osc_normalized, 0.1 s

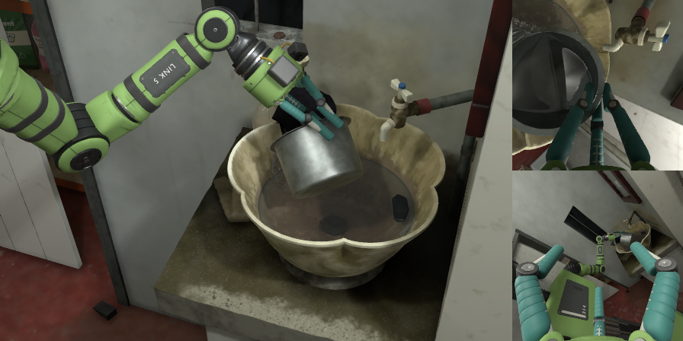R 410 -117 617, 3 100 -7, 94 -5 -33, 102. L 439 527 273, 80 -5 -60, 56 45 70, 15. Camera 643 -263 912, -29 69 -67, 93 35 -4

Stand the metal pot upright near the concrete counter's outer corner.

[0.000, 0.000, 0.000, 0.000, 0.000, 0.000, -1.00, -0.013, 0.028, 0.012, -0.091, -0.050, 0.039, 1.00]
